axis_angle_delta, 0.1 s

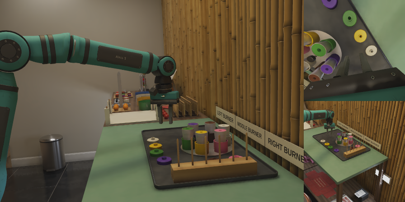R 582 465 909, 0 -1 -100, -100 9 0, 31. Base. Camera 806 -617 1168, -25 96 -15, 97 24 -6

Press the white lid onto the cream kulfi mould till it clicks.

position: -5.1 2.7 -3.2; rotation: -0.02 0.01 -1.00 3.5
base: 0.0 0.0 0.0
